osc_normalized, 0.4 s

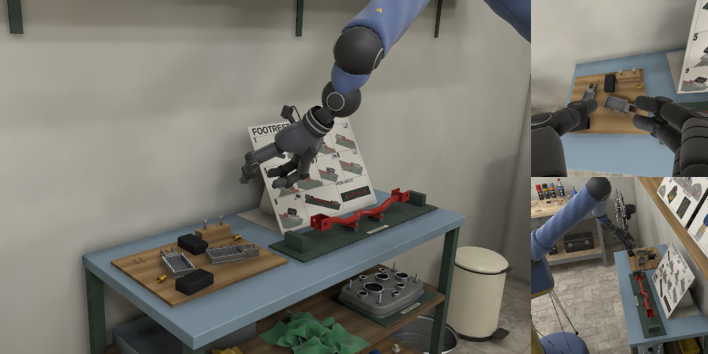R 766 -135 1035, 66 -4 -75, -35 -90 -25, 53, tips 0 -46 173, 15 30 160, -15 30 160. Camera 231 864 1370, 45 -85 -28, -88 -48 3

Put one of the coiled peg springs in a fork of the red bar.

[0.285, -0.295, -0.413, 0.210, 0.071, -0.134, 0.60, 0.000, 0.077, -0.053, 0.000, -0.019, 0.002, 0.000, -0.019, 0.002]
